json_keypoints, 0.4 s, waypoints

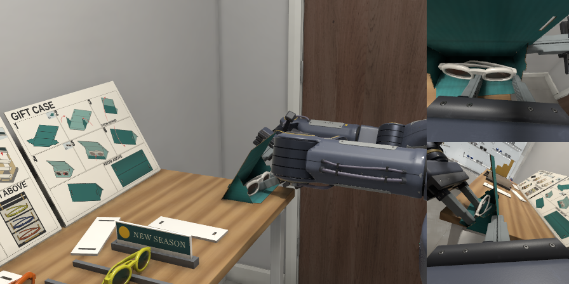R 644 -166 56, 5 99 -15, 86 3 50, 0. L 593 -103 17, 86 -9 -51, -10 -99 0, 58. Base. Camera 66 1180 554, 45 -84 -29, -88 -47 -3
{"right": {"points": [637.3, -284.1, 74.2, 635.0, -166.0, 51.1, 652.5, -165.4, 61.4]}, "left": {"points": [490.1, -92.8, 77.4, 589.1, -142.1, 16.5, 596.9, -64.3, 16.6]}, "base": [0.0, 0.0, 0.000]}

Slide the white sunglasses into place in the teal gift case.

{"right": {"points": [637.1, -284.3, 74.6, 635.0, -166.2, 51.3, 652.2, -165.6, 61.4]}, "left": {"points": [507.5, -106.9, 76.8, 612.2, -141.0, 16.2, 610.0, -66.4, 16.5]}, "base": [-0.5, 0.7, 0.000]}
